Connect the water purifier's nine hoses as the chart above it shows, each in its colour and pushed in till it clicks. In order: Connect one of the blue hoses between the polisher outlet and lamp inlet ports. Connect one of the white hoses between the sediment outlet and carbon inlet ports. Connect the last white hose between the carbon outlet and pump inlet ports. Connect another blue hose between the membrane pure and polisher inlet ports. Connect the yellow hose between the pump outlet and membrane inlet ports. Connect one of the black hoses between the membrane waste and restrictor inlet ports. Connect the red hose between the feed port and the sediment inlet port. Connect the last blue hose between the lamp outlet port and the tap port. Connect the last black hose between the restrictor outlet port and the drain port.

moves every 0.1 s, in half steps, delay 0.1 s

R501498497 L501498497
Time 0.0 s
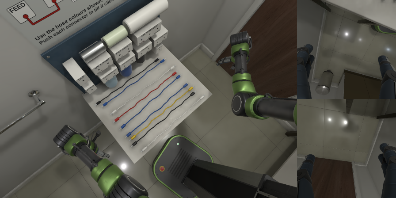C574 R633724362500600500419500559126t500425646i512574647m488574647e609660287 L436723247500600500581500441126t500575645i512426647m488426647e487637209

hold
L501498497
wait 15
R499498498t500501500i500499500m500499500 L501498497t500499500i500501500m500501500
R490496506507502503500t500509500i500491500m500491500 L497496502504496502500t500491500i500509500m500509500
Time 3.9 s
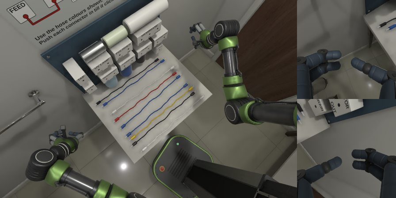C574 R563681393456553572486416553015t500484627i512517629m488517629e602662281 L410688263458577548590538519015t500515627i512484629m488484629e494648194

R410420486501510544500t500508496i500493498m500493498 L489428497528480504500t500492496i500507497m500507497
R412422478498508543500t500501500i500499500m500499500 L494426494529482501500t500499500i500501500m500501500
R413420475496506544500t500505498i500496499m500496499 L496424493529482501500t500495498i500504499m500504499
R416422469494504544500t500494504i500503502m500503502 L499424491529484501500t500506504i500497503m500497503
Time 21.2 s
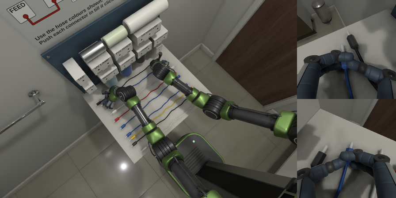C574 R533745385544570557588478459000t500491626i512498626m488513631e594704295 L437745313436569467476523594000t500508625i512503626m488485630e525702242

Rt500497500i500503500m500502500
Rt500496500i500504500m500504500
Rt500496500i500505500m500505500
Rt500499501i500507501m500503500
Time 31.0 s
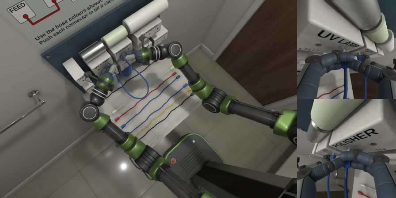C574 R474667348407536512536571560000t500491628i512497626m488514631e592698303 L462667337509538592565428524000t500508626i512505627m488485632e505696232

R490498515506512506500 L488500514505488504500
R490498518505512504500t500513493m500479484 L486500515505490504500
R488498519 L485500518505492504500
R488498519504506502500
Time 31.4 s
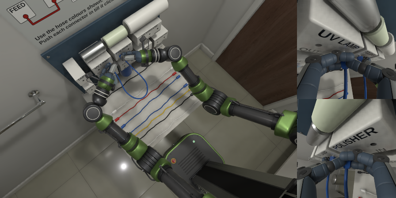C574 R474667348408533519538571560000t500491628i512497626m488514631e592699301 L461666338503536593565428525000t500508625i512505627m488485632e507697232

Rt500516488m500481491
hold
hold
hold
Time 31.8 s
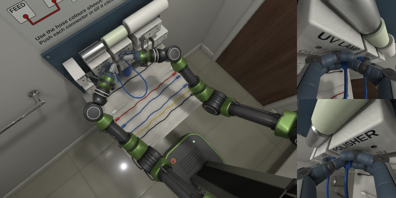C574 R473667349408533521538570560000t500492627i512497626m488515631e592699301 L461666338502535594565428525000t500508625i512505627m488485632e507698232

hold
R499500505500500500500t500508495i500497498m500490496 L496500505t500493496i500504498m500510496
R502502499t500500501i500499500m500499500 L500500500500500500500t500500501i500501500m500501500
R503502498t500498500i500501500m500501500 L502500496t500501500i500499500m500499500
R504502495t500497500i500503500m500503500 Lt500503500i500497500m500497500
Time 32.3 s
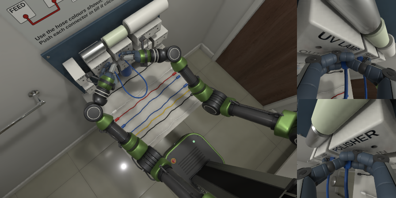C574 R473667349408533521539570560000t500492627i512497626m488515631e592699300 L461666338501535594565429526000t500508626i512504627m488486632e507698232

Rt500497500i500504500m500504500 Lt500503500i500496500m500496500
R502500496t500495501i500512502m500505500 Lt500505501i500489501m500495500
Rt500494501i500514503m500502499 Lt500504503i500484502m500498499
Rt500493502i500517504m500498500 Lt500505504i500480503m500502499
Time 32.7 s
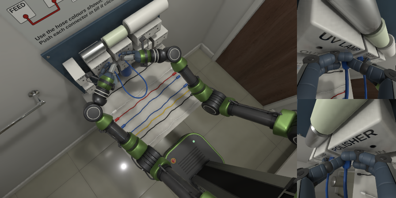C574 R473667349408533521539570560004t500488628i512500626m488518631e592700300 L460667338502535594565428525001t500511625i512502627m488482632e507698232

Rt500496502i500515504m500496500 Lt500505504i500481503m500504499
R504498500t500500501i500513503 L503498498t500503502i500484503
R511496496i500510503 L504496491t500501500i500488502
R523494491 L505492478i500493502
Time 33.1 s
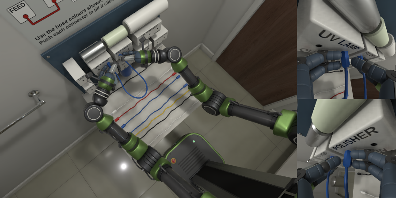C574 R473667348408533521539570560018t500482630i512517630m488517631e592700300 L461667338502535594565428526018t500517630i512481629m488484631e508699231

R544488483i500502502 L508486455i500498502
R563484481501502497500i500495500 L509482437498498501500i500507501
R576488499502510492500i500493499 L491490426491488505500i500509500
R581498522503518482500 L470506427485478509500i500508499
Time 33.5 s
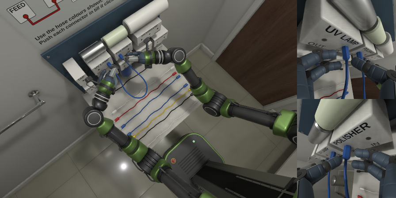C574 R479666346408533521539570560019t500483630i512522632m488516631e596704298 L461665331501535594565429526020t500517629i512476632m488484631e508701228

R571510541504524476500 L456522438478470511500i500505499
R562520549505528474500 L452536452476466510500
R555532549504528472500 L458548462474466511500
R553540541504528472500 L469562467474466511500
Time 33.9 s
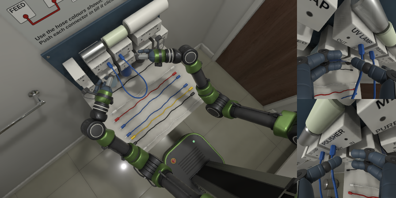C574 R492667352417543534555563555016t500483630i512516631m488516631e600707298 L454668320484545588563436544016t500517629i512484631m488485631e509705223

R549548531506528471500 L481572472473464514500
R547554523507528473500 L493580476472464512500
R545560517505528474500 L502588480472466512500
R543566514504528472500 L509594483473466509500
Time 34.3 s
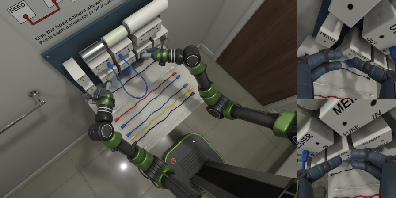C574 R501676359433555549574549546016t500483630i512516631m488516631e602709296 L449682314463557573555450567015t500517629i512484631m488485631e516711220

R542570512504528472500 L513598487473464509500
R544572511504528472500 L516596488473464509500
R546574510504528472500 L522596489473464509500
R546574510501528471500 L527594491474464511500
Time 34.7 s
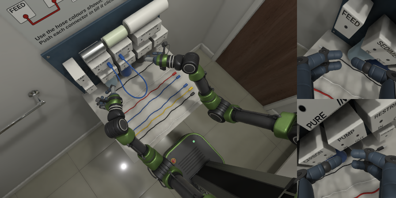C574 R509689362452564560588535533016t500483630i512516631m488516631e604713291 L450700311445565553541466585015t500517629i512484631m488485631e527717218

R546576510501530471500 L531592493474464511500
R546578510501528471500 L533590497474464511500
R546580510501528471500 L536586497473464509500
R546578510501528471500 L536580497474464507500
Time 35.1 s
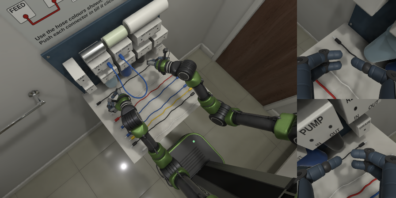C574 R517701364473569567596520519016t500483630i512516631m488516631e606715287 L454715310434568531524480595015t500517629i512484631m488485631e537721217

R547580509500528472500 L531572498473464505500
R547580509500528472500 L525562499472464503500
R548582511500530472500 L521550499471466499500
R547582509499528471500 L515540498472466496500
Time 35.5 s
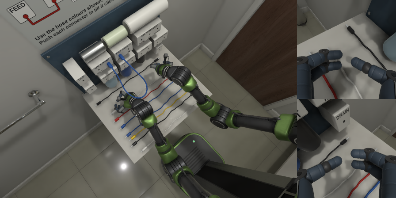C574 R527718367500572570600500500016t500483630i512516631m488516631e608717284 L460731309427569500500500600015t500517629i512484631m488485631e542721220

R545576508498526473500 L509526499475470494500
R539566507498522478500 L504516500479474492500
R531552505499518482500 L499506498483480491500
R523538503499514487500 L499500498489486493500
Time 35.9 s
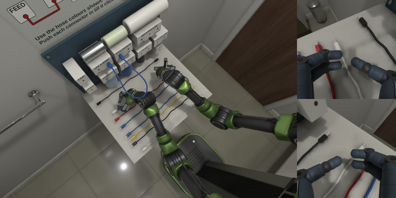C574 R535732369523571567597484483016t500483630i512516631m488516631e608717283 L461737308432569475481516597015t500517629i512484631m488485631e540716229

R513522502 L501498497492492495500
L502498499
hold
hold
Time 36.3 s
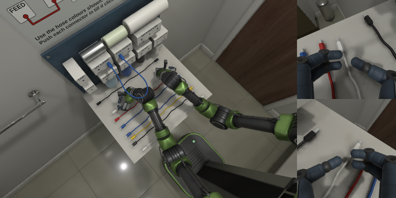C574 R538738369532569565595478478016t500483630i512516631m488516631e607717283 L461738308436570467475523594015t500517629i512484631m488485631e538714234

hold
hold
hold
L500498500
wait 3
R509500504 L495500491
R519504512 L485504483501502502500
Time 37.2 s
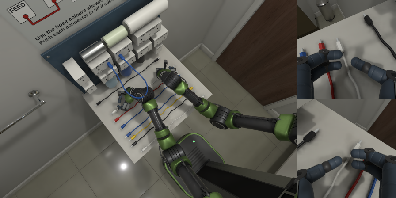C574 R538738369532569565595478478016t500483630i512516631m488516631e607717283 L461738308436570467476523594015t500517629i512484631m488485631e538713234

R530510522 L475510473
R535518528 L469518467
R534524526498498501500 L469524467500502500500
R531528524 L475528473500504500500
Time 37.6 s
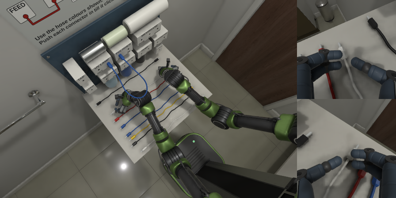C574 R543740373532569565595478478016t500483630i512516631m488516631e610718283 L456740304436569468476522595015t500517629i512484631m488485631e537715231

R520524514 L482526483
R513520506 L492520491
R505514501 L497512495
R503510501 L501508497
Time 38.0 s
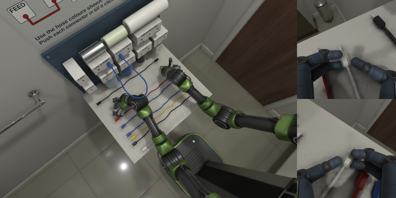C574 R547745376531570565595478479016t500483630i512516631m488516631e613719284 L453745301435569469478522595015t500517629i512484631m488485631e537716228

R502506499 L501506497
hold
hold
Rt500504500i500495500m500495500 Lt500496500i500504500m500504500
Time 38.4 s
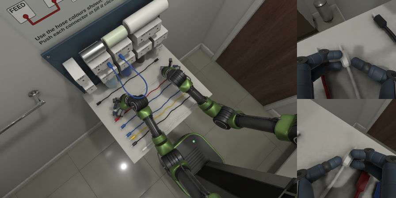C574 R547745376531570565595478479016t500483630i512516631m488516631e613719284 L453745301435569469478522595015t500517629i512484631m488485630e537716228

Rt500505500 Lt500495500i500505500m500505500
Rt500499500i500494500 Li500505500
Rt500498500i500494500m500500499 Lt500501500i500505500m500499500
Ri500494499m500500499 Li500505500m500499500
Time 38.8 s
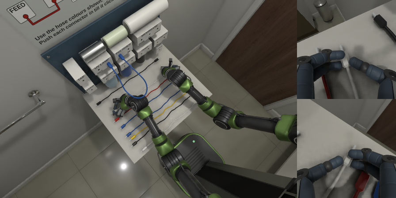C574 R547745376531570565595478479011t500485630i512511631m488515631e613719284 L453745301435569469478522595009t500513630i512489631m488485631e537716228

Ri500494499 Li500505500
Rt500504498i500498499m500497499 Li500505500
Rt500512493i500494496m500491496 Lt500496498i500502499m500503499
Rt500518488i500490493m500486493 Lt500488493i500506496m500509496
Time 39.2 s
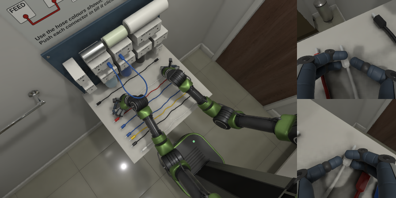C574 R547745376531570565595478479008t500485629i512506630m488514630e613719284 L453745301435569469478522595009t500515629i512494630m488485631e537716228

Rt500517488i500489493m500484492 Lt500482488i500510493m500514493
Rt500513491i500493496m500482490 L502502499t500484489i500510493m500515492
Rt500510495i500495498m500481490 Lt500488492i500508495m500517491
Rm500481489 Lt500489494i500506497
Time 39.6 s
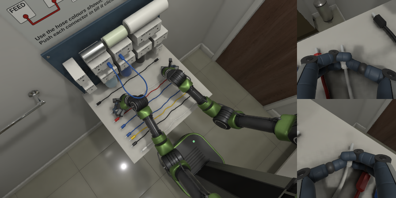C574 R547745376531570565595478479000t500492624i512499625m488515631e613719284 L453745301435569469478522595000t500507625i512501625m488485630e537716228

Lm500518490
Ri500495497m500480488
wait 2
R500494500 L502494499t500489494m500519489
R499484498 L503486501503502501500
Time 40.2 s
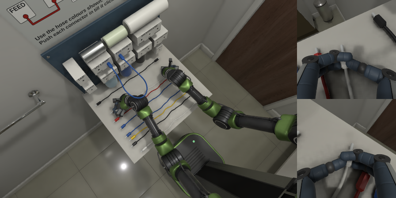C574 R547745376531570565595478479000t500492625i512498625m488515631e613719284 L453745301435569469478522595000t500507625i512501626m488485631e537716228

R496470500502496503500 L503474501505504501500
R495458499501492506500t500508498i500497499m500482489 L504464502508508502500t500492496i500504498m500517490
R492452502500488512500t500504501i500500501m500484491 L502460503511514503500t500496499i500501500m500515492
R491450505499486514500t500501502i500502502m500487492 L500462504516518504500t500498501i500499501m500513493
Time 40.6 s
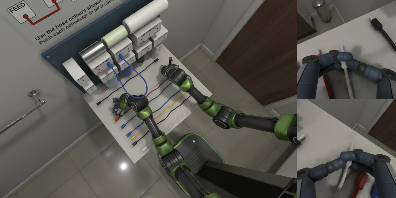C574 R546741376528570565596480480000t500491626i512498626m488514631e613719284 L453742302434570472480520596000t500507626i512501626m488485631e537717227

R487450510500484516500 L496466505521522504500
R486452511500482519500t500504499i500501500m500487491 L496468505524526504500
R483452510499478522500t500506497i500499499m500486491 L496468505527528502500
R480452510498476524500 L497466507529532501500
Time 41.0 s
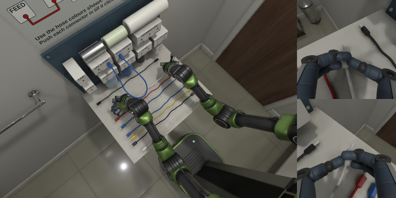C574 R543733378515572567599489490001t500488629i512500628m488513631e614719285 L453736303430571489493508599000t500509628i512500628m488486631e538720222

R475454501497472525500 L498466508529534499500
R471456494497472525500 L501466509527536498500t500494496i500502498m500513491
R463464480498470524500 L503466510526538496500t500492495i500503497m500515490
R456468473501470525500 L509464511524538497500t500494497i500502499m500513492
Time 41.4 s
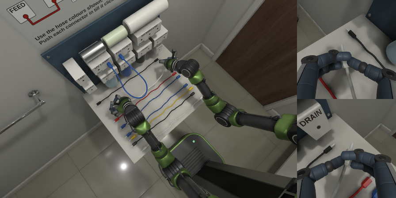C574 R538725378493574566600504506001t500488629i512499627m488513631e616719287 L452730305431570516513490599000t500509628i512500628m488486631e539722215

R449474461501468525500 L514464512523540496500t500495498
R443476452499466526500 L516464516519542493500t500497499i500500501m500512492
R439482446498464524500t500508496i500498499m500485491 L516466519518542491500
R438482447497464525500t500510495i500497498m500484490 L514468524518542491500t500494497i500501498m500514491
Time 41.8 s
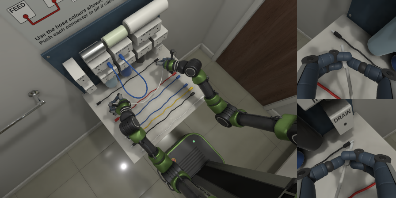C574 R528720372469571563595519525001t500488629i512499627m488513631e617720286 L455724309440568542536477590000t500509628i512500628m488486631e537723212

R435480450495466526500t500512493i500496497m500483488 L512474528519540489500t500492496i500503497m500515490
R435476455495466526500t500513492i500495496m500481487 L511478533521540488500t500496498i500500499m500512492
R434472460493468527500t500512493i500496497m500481488 L505484539521538485500t500496499
R434470465490468527500i500495497m500481487 L502486543521538485500
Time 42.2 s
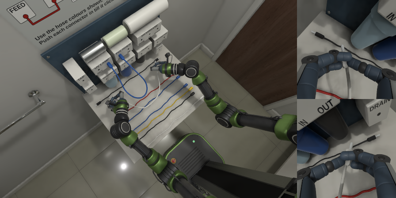C574 R516716363446566552583534544000t500490628i512498626m488514631e617720286 L457719314458565563556464575000t500509628i512500627m488486631e531721213

R433468466488470526500t500511494i500496497 L503482545522536482500
R433464463486468527500 L508476544522536482500
R434460456484468528500t500508497i500498499m500483489 L518464538523534479500
R435456450483468526500t500504500i500501501m500486491 L527450530523534479500
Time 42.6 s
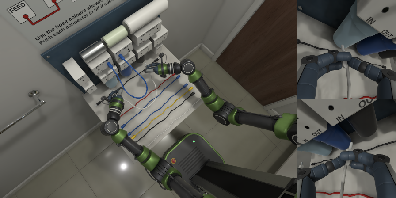C574 R504711357429560538569548555000t500490628i512498626m488514631e613717290 L458716322477560577565451558000t500510629i512500627m488486631e523716217

R436450445482470527500 L541434522524532478500
R437448442480470526500t500504498 L548424518523528479500
R439452453483474522500t500506497 L544428518519524481500
R445460470487478517500 L530438522514520485500
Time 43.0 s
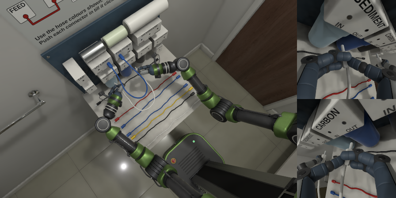C574 R490702346413548514546566560000t500489630i512499627m488513631e607713293 L465705328504548588567434533000t500510629i512500627m488486631e517711221

R455474492490486511500 L511460526510514489500
R468484505494492506500 L498476524506508494500
R484492508 L496490516
hold
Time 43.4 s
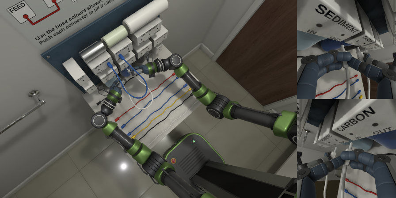C574 R482697343409542502534573560000t500489630i512499627m488513631e601708297 L468697332516541590565427522000t500510629i512500627m488486631e513707225

hold
L503496498
hold
hold
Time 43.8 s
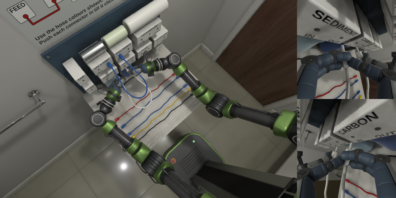C574 R480696344409541501533573559000t500489630i512499627m488513631e600707298 L467696333517540590565427521000t500510629i512500627m488486631e513706226

hold
hold
Li500501500m500513492
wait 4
R502498499501500502500
R503498501502500503500 L503498501504496502500
R504500502506500506500 L501498502508494505500
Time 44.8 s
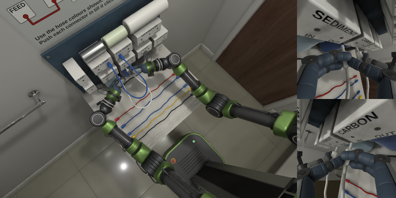C574 R480696344409541501533573560000t500489630i512499627m488513631e600707298 L467696333517540590565427521000t500510629i512500628m488486631e513706226

R503500505509500507500 L498498504509492507500
R501500506509498507500 L496496505508492505500
R499498505 L495498508
R495498508 L495498510
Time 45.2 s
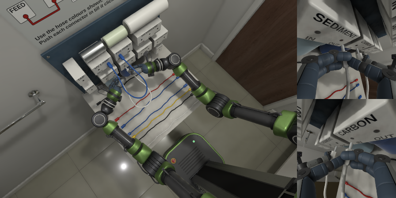C574 R480697344407538502530572563000t500489630i512499627m488513631e600707298 L467696334512537592566428521000t500510629i512500628m488486631e514707225

R495498508 L493498509501500502500
R495498508 L495498508
R497498507 L496498505
R497498507 L499498505
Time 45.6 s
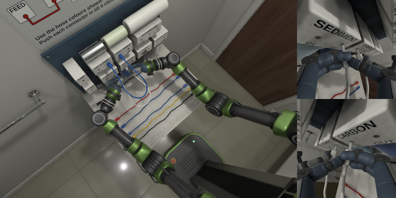C574 R479697346407537502529571564000t500489630i512499627m488513631e599705299 L465696336511536593566428520000t500510629i512500628m488486631e513706226

R497498507 L499498505
R497498507 L497498507
hold
Ri500499499m500485490 Lt500494498i500502499m500514491
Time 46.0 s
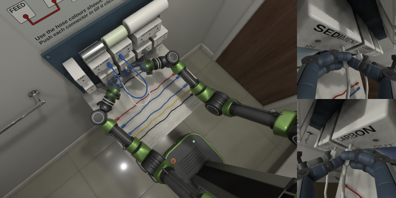C574 R478697347407537502529571564000t500489630i512499627m488513631e598704300 L464696337511536593566428520000t500510629i512500628m488486631e512705227

Rt500508496i500498498m500484489 Lt500492497i500503498m500516490
Rt500510494i500497497m500483488 Lt500490495i500504497m500517489
Rt500512493i500495497m500482487 Lt500489494i500505497m500518488
Rt500513492i500495496m500480486 Lt500487492i500506495m500519486
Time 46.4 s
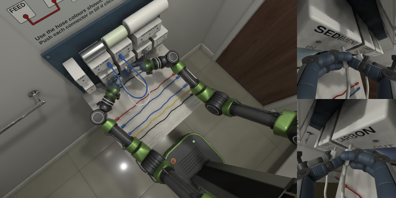C574 R478697347407537502530571563000t500489630i512498627m488513631e598704301 L464696337511536593566428520000t500510629i512501627m488486631e512705227

R500498500t500515491i500494496m500479485 Lt500486491i500507495m500521485
hold
R498498504i500494496 L499498505501498502500t500487493
R494498506501502502500 L497498507
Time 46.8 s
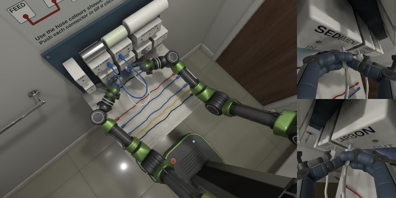C574 R478697347407537502530571563000t500490629i512497626m488513631e598704300 L464696337511536593566428520000t500508628i512502626m488486631e512705227

R492500510 L495500510501496502500
R490500511 L492500514503496501500
R489500513 L490500515503494501500
R491500512 L491500512504492502500
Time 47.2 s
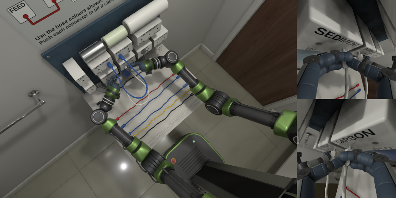C574 R477697348407536503530571563000t500490629i512497626m488513631e597703301 L463696338509535593566428521000t500508628i512502627m488486631e512704228

R489498513 L491498512505490504500
R489498516501502502500 L489500516505490504500
R486500520 L487500517505490504500
R486500520t500513493m500478484 L485500518t500484488m500518491
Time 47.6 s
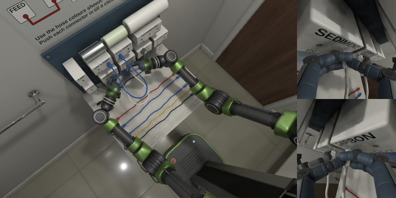C574 R476697349407536502529571563000t500490628i512496626m488513631e596702302 L463696339504533594566429522000t500508628i512502626m488485631e513705228

Rt500516488m500482491 L487500517
L490500511501496502500
L490500511
R492500514
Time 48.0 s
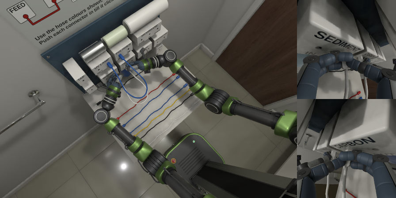C574 R475697349407536503529571563000t500491627i512496626m488514631e596701303 L462696340501532595566429524000t500508627i512502626m488485631e514705228

hold
hold
hold
R497498507t500512492i500496498m500486493 L496498505t500488492i500505497m500515493
R502498499500500500500t500504497i500499499m500495498 L499498498500500500500t500496498i500502499m500506498
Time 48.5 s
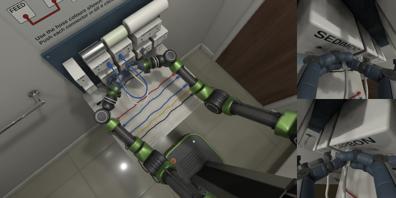C574 R475697349407536503530571563000t500491627i512496626m488514631e596701303 L462696340501533595566429524000t500508627i512502626m488485631e514706228

R503498498t500499500i500501500m500501500 L501496497t500501500i500499500m500499500
R502498496t500498500i500502500m500502500 L502498496t500502500i500498500m500498500
Rt500497500i500504500m500503500 L503498498502500499500t500503500i500496500m500496500
Rt500496500i500505500m500504500 Lt500504500i500496500m500496500
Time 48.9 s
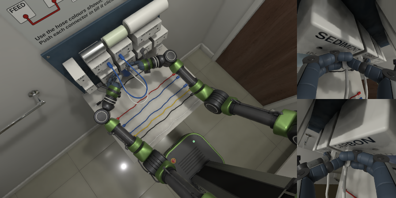C574 R475697349407536503530571563000t500489627i512497626m488515631e596702302 L462696340501533594566429524000t500509627i512502627m488484632e515707227

Rt500494501i500515503m500504500 Lt500507501i500487502
R503498498t500493502i500519505m500502500 Lt500508502i500487503m500500499
Rt500497502i500521506m500498500 Lt500504502i500488503m500503499
Rt500500502i500519505 Lt500501501m500504499
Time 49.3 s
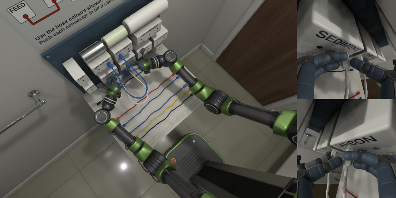C574 R475697349407536503530571563010t500484628i512503626m488519631e597702302 L462696340501532595566428524010t500515628i512494627m488481632e515707227

Ri500516504 Li500495503
Rt500501500i500513504m500498499 L501500502i500498501
Rm500498499 Li500499501
Ri500508504 Li500499501
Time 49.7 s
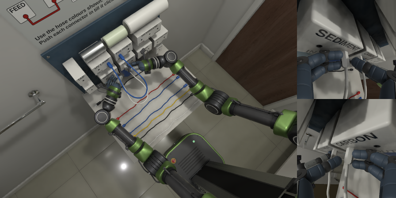C574 R476697348407536503530571563018t500483630i512519629m488517631e597703301 L463696339501532595566429524016t500517629i512485630m488484631e515707227

Ri500506504m500497499
Ri500505503
Ri500504503 Li500498501
Ri500503503 Lm500502500
R504498502i500502503 L502498496
R513496499i500502502m500498499 L506496487
R530490496i500501501m500498499 L509492469
